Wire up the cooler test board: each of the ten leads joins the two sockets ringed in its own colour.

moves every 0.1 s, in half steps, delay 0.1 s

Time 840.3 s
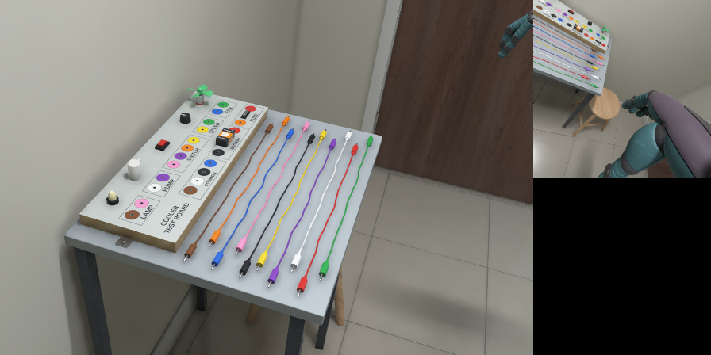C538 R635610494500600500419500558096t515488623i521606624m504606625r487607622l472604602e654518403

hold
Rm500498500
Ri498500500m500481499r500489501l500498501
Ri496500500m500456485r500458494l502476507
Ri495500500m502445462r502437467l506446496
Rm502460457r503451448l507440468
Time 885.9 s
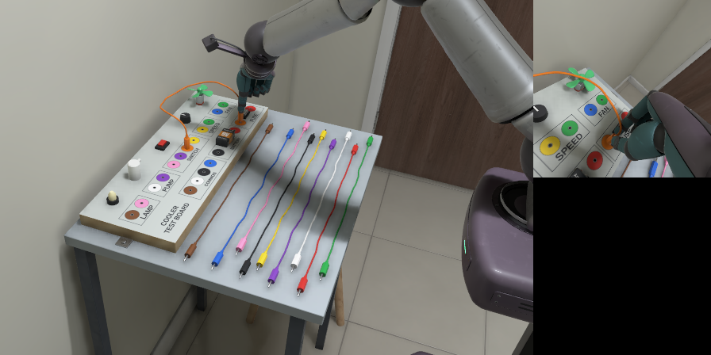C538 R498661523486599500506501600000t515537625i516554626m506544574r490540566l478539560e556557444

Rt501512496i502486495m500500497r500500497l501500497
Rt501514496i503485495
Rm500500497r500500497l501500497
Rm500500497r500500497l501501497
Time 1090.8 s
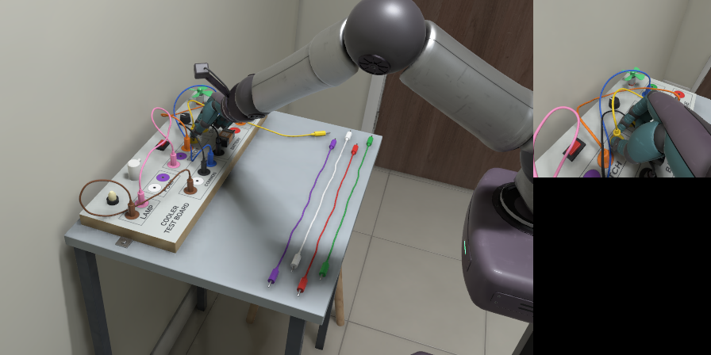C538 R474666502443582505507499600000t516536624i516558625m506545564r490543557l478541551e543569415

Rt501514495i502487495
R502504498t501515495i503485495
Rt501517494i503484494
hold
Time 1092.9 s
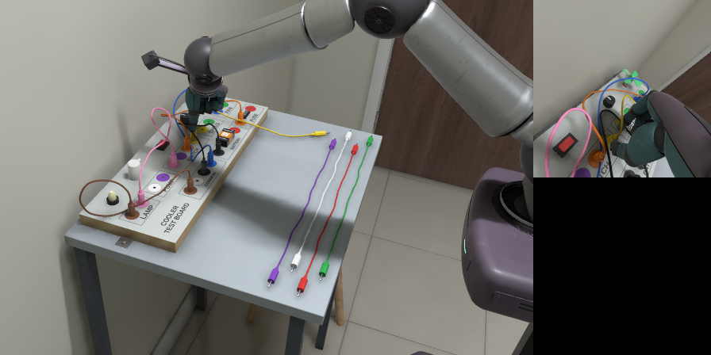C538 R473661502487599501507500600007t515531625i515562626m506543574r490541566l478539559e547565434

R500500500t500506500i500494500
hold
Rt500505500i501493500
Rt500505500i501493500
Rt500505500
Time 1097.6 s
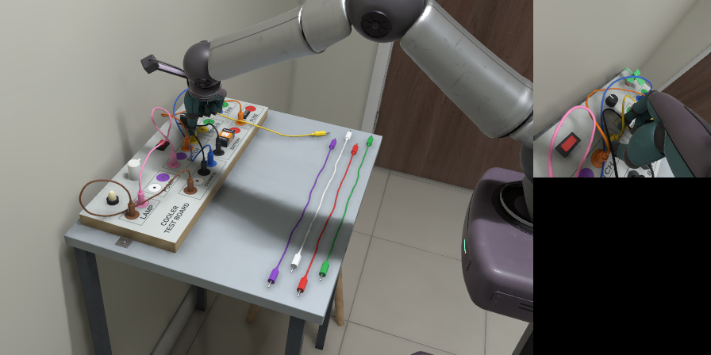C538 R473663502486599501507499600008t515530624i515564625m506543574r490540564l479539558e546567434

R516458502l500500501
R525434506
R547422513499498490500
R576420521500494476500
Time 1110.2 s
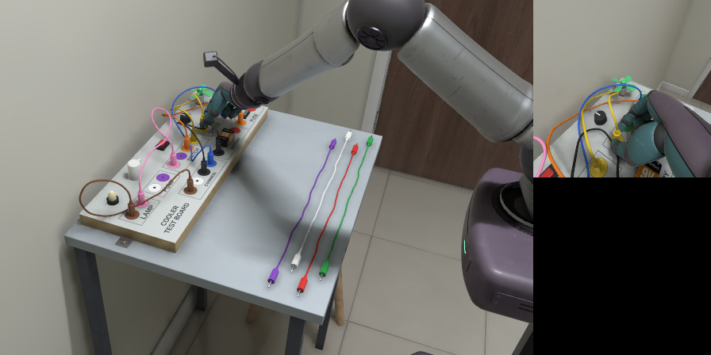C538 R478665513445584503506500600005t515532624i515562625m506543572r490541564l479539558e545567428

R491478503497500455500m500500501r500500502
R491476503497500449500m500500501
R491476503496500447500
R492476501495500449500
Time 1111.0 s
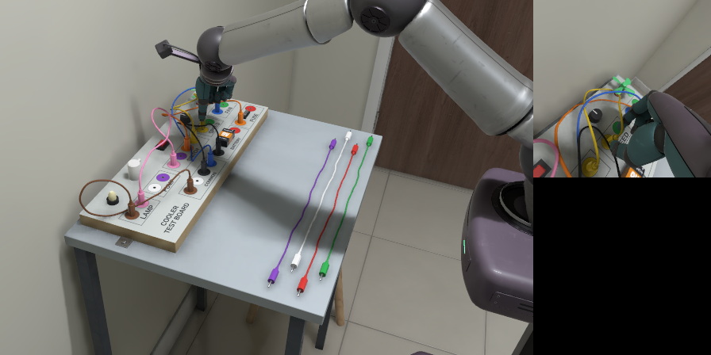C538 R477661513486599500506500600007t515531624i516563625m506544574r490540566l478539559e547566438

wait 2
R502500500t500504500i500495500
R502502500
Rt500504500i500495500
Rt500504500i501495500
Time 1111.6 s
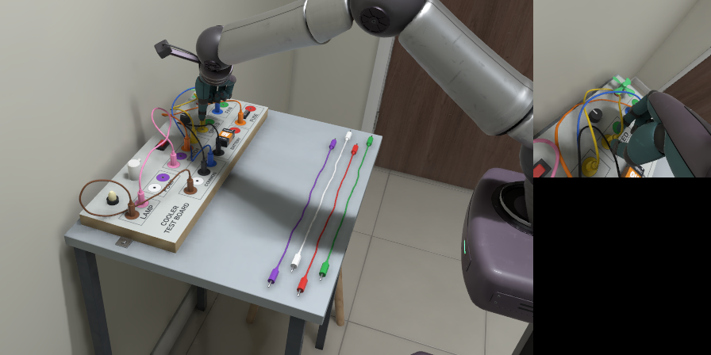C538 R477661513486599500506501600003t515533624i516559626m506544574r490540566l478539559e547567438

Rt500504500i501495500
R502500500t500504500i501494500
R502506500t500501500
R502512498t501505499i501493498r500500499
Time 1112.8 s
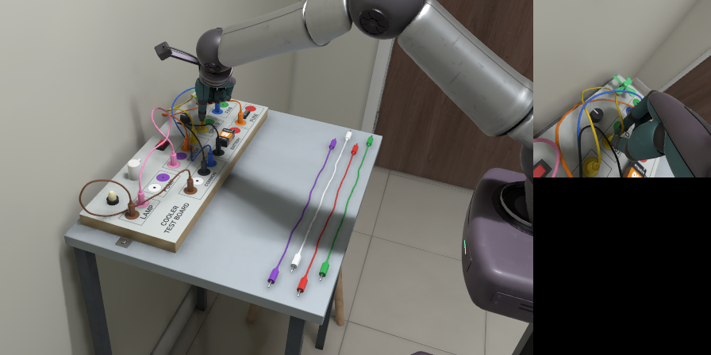C538 R477662513486599501506500600000t515538625i516553626m506544568r490540560l479540554e547567438

R504526501m500500497r500501498l500501498
R504532501
R506536499
R506540499m500501498r499501498l500501499
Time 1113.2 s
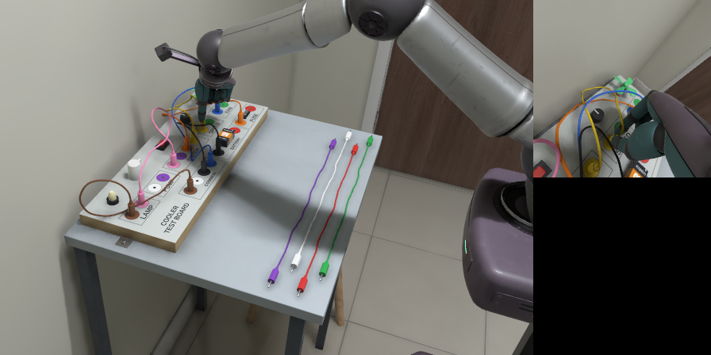C538 R476663514485599501506500600000t515538625i516553626m506544565r491541558l479541552e546568439

R506536499
R506538499
R506532499
R504518499
R504506499
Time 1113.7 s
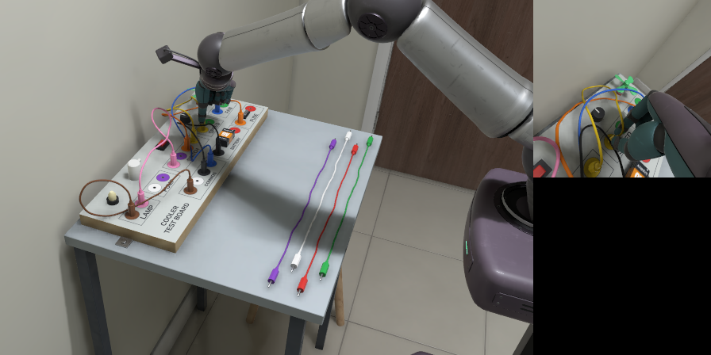C538 R477663514485599501505500600000t515537625i517552626m506545563r490542556l478542551e546569439

R504504499
hold
R506504499
hold
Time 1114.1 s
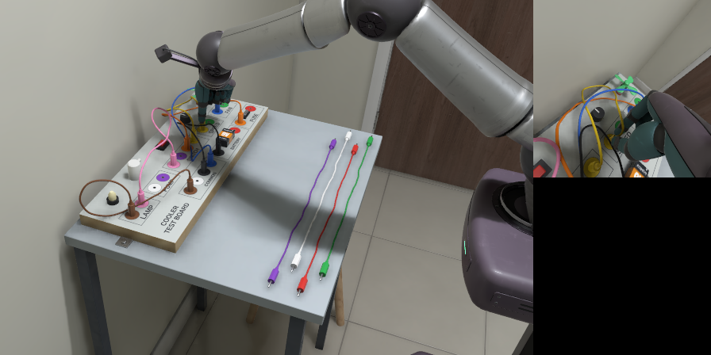C538 R477663514486599500506500600000t515537625i517552626m506545563r490542556l478542551e546568439

hold
R502498500500500500500
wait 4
Rt501512496i502490496m500500501r500501500
Rt501505498i501498499m500498503r500500503l501499503
Rt500496499i499507500m500500506r500498508l501498507
Rt500493500i498510500m500499508r500499506l500498505
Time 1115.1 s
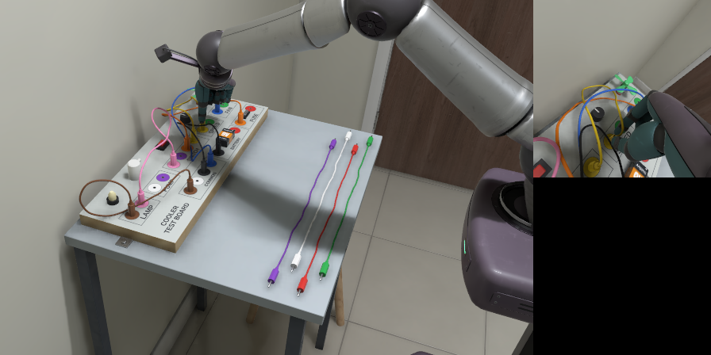C538 R477663513486599500506500600000t515537625i517553626m506544565r490542558l479541553e546568438

Rt500493500i498511500m500500504
Rt500496500i499506500m500500502r500500502l500500502
Rt500499500m500500502r500499503
Rr500500502
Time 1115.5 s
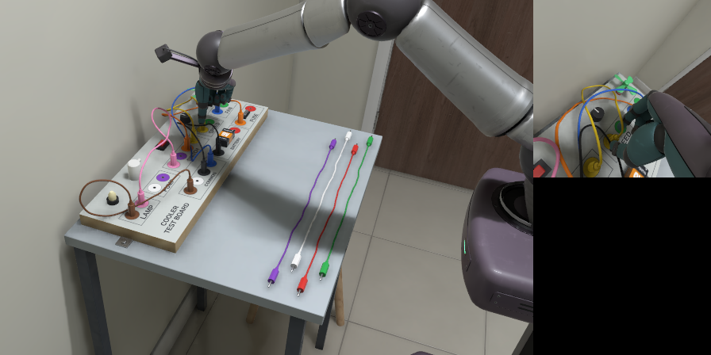C538 R477663514486599500506500600008t515530624i515563625m506544571r490541564l478539558e546568438

R504492499m500500502r500500502l501500501
R506478499m500500502r500500501
R510458489500502500500
R516436474500504500500
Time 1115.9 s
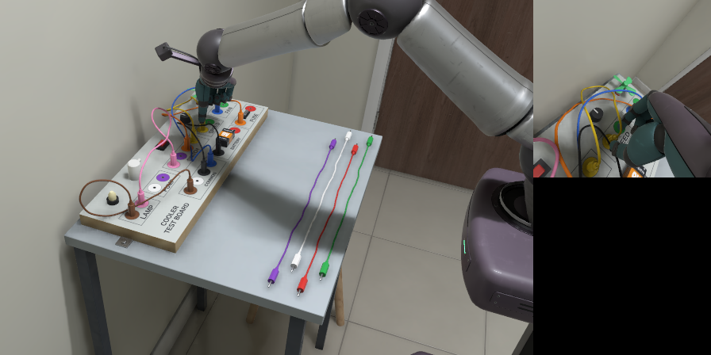C538 R477661513486599500506500600008t515530625i515564625m506543574r490540566l479539559e547567438

R524426449500516500500
R534428420500538498500
R542442397501560496500
R543456385499576492500
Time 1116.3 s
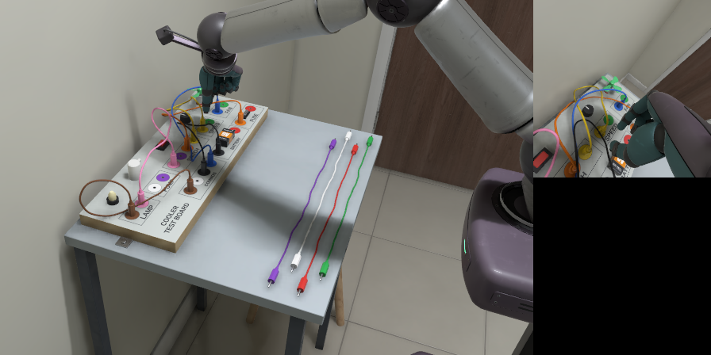C538 R480652507486599501513500599008t515530625i515564625m506543574r490540566l479539559e550560432

R544468383494582485500
R543478385489586480500
R543486385483586477500
R543490387479584477500
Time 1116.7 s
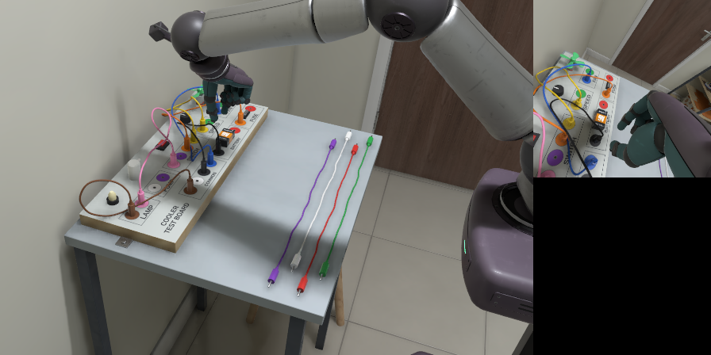C538 R488645486495600503559500581008t515530625i515564625m506543574r490540566l479539559e549560421

R543494387473584476500
R545498389469582477500
R544502391464582481500
R546504394460580484500
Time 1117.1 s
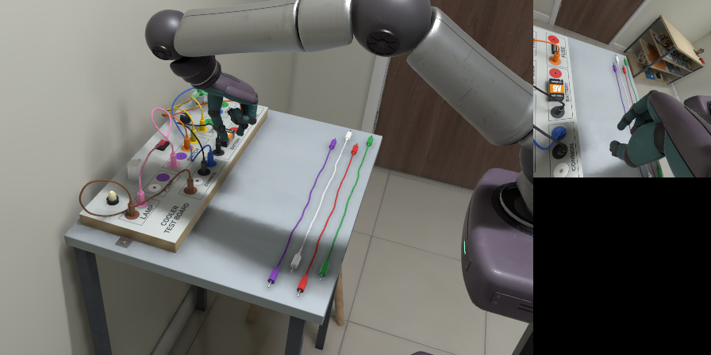C538 R495645468506599489589500546008t515530625i515564625m506543574r490540566l479539559e545565421

R548506394457580488500
R550508394454578493500
R550512394452578497500
R552518393449576503500
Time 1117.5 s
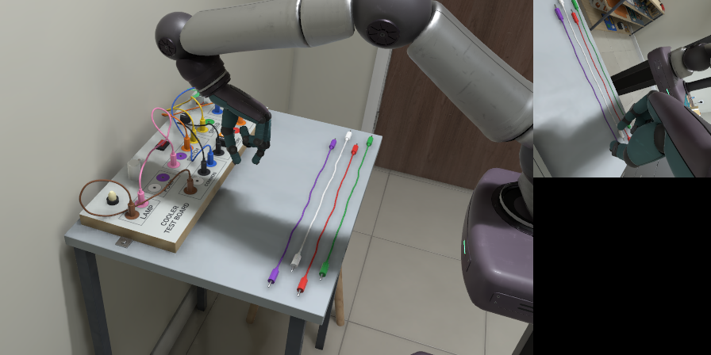C538 R502645452503595468600500509008t515530625i515564625m506543574r490540566l479539559e546565425

R553524391446574508500
R555532389445570514500
R555546389444562520500
R555564389444548524500
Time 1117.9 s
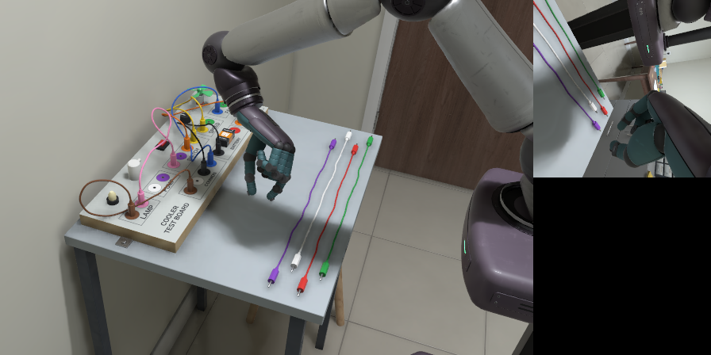C538 R510649431479580443593499464008t515530625i515564625m506543574r490540566l479539559e553556428

R547582404450532525500
R535598428463516519500
R523598457476508513500
R511586479
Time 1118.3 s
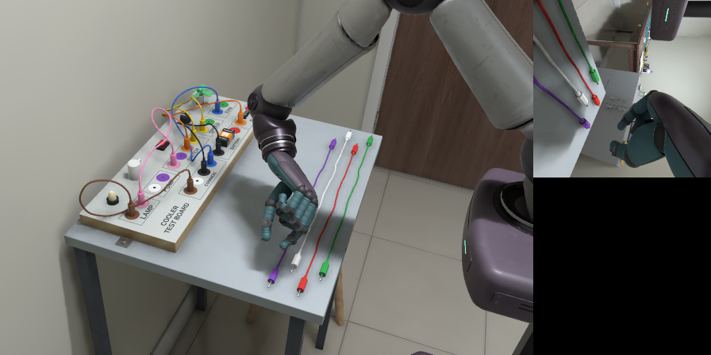C538 R516662415459559431586499449008t515530625i515564625m506543574r490540566l479539559e554556433

R507562493
R504534499
hold
hold
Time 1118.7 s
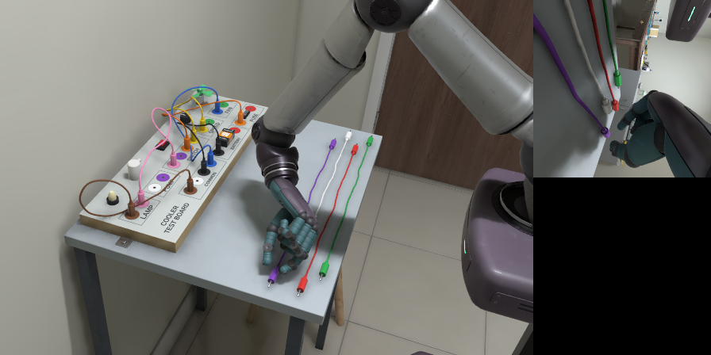C538 R517672413458556429585498448008t515530625i515564625m506543574r490540566l479539559e548564436

hold
R502500500
R502504502
R502508502500498502500
R502512502
R502514502
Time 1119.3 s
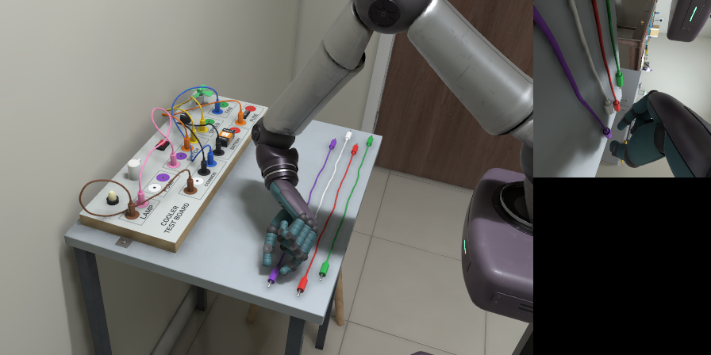C538 R517672414458556429585498448008t515530625i515564625m506543574r490540566l479539559e548565437

R502514502
R502514502
R502514500
R502514500
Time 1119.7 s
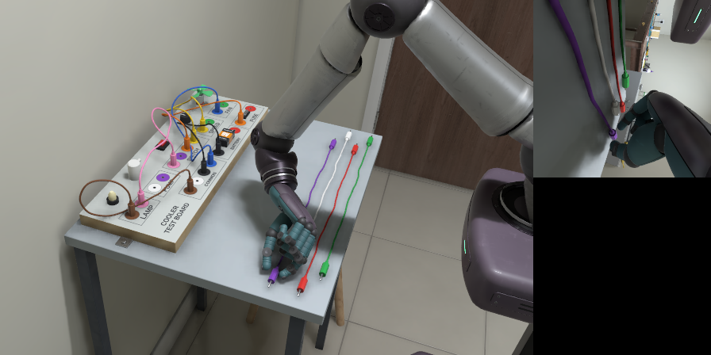C538 R517675414458556428586499449008t515530625i515564625m506543574r490540566l479539559e547567437

R502510500
hold
Ri500499500
R502498500
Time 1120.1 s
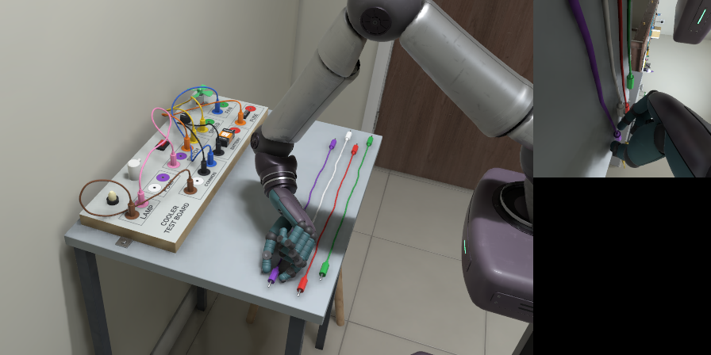C538 R517676414458556428586499449008t514530624i515563626m506543574r490540566l479539559e546568438

Rt502500500
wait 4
Rt501505500i501495500
hold
Rt501505500i501494500
Rt500505500i500494500
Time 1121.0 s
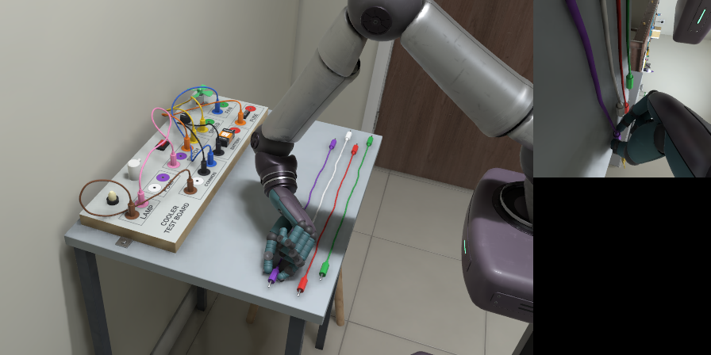C538 R517676414458556428586499449003t515534625i516560626m506543574r490540566l479539559e546568437

Rt500501499i500497499
Rt501506498i501493497m500500499r500500499
Rt501511496i502488495m500500497r500500497l500500497
Rt501509498i502491497
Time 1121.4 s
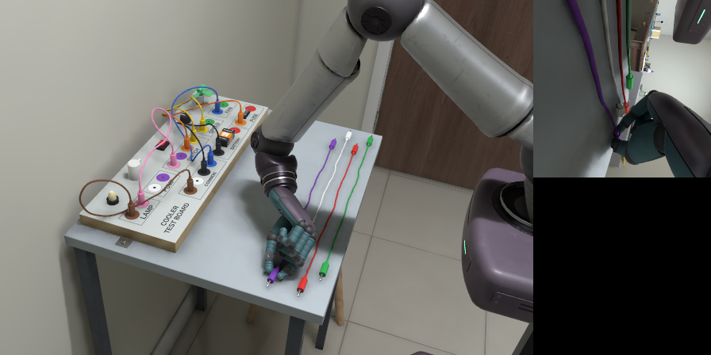C538 R517676414458556428586499449001t515535624i516558626m506544574r490540566l479539559e546568437

Rt501506498i501494498m500500497r500500497
Rt501506498i501493498m500500497r500500497l501501498
Rt501508497i501491497m500500497l501501498
Rt501506498i501494498m500500497r500500497l500501498
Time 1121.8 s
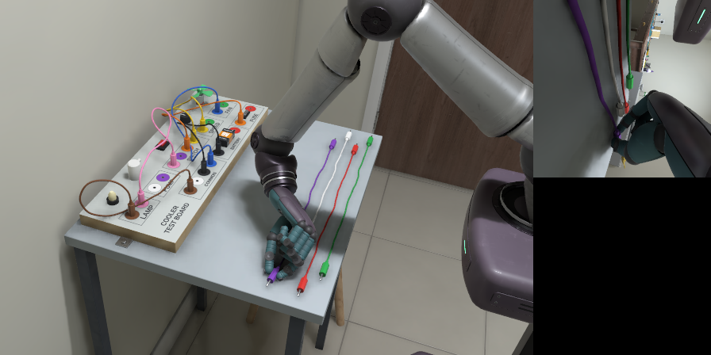C538 R517676414458556428586499449000t515535624i516558626m507544570r490540562l479540555e546568437

Rt501507498i502492497m500500497l500500498
Rt500506499i501493498m500500497r500501498l500500498
R502490500t500507498i501492497m500500497r500501498l500501498
R502476502t501509497i501491497
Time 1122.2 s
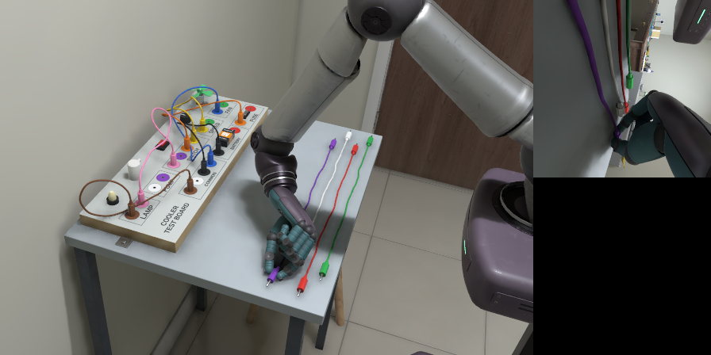C538 R517676414458556428586499449001t515535624i516558625m507544566r490541559l479541553e546568437

R500450502t501506498i501494498m500501498r500501499
R499424504502500500500m500501499r500502499
R492398515509500495500
R483378530522500487500m500500501r499501500
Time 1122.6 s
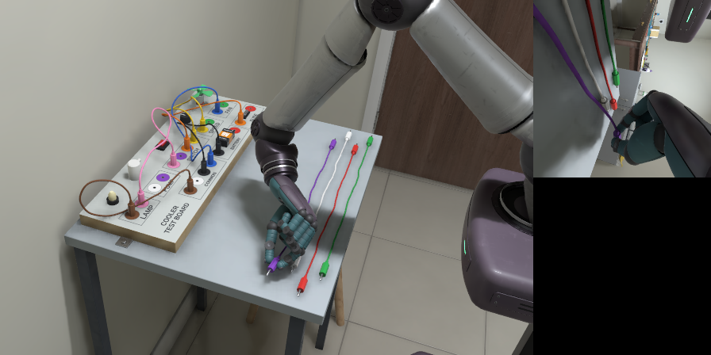C538 R516668414458556429586499449001t515535624i516558625m507545564r490542557l478542552e549563436

R469376548538492477500
R458390563553480471500
R451414570561464471500t500507498i501492498
R449436573563450473500t501509498i502491497m500500499r500500499
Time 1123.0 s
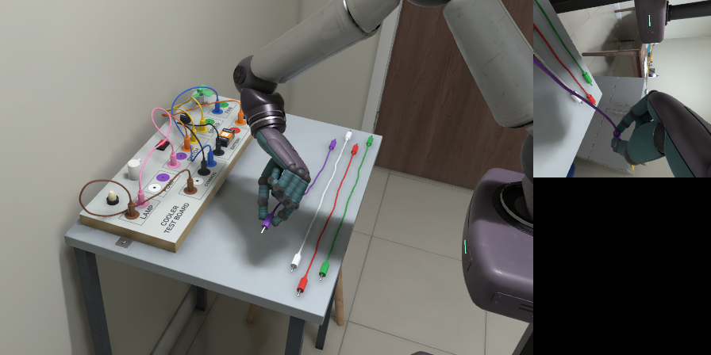C538 R512650422470574441589499454001t515535624i516558625m507545565r490543557l478542552e557552430

R449452571562440479500t501510497i502489496
R451464570561434485500t501511497i502488496m500500498l500500499
R454470566560430491500t502513496i502487495
R456476564557428496500i502486495r500501499
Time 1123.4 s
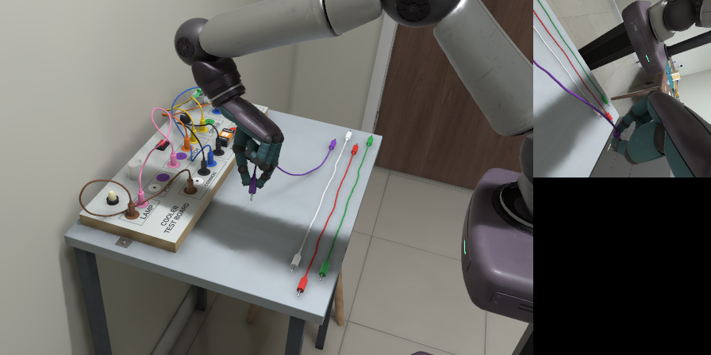C538 R504643435495593464599500485000t515536624i516557625m507545563r490542557l478542551e552556423

R458480563554426502500
R460484563551424508500
R462488563549422513500
R464490565546420517500
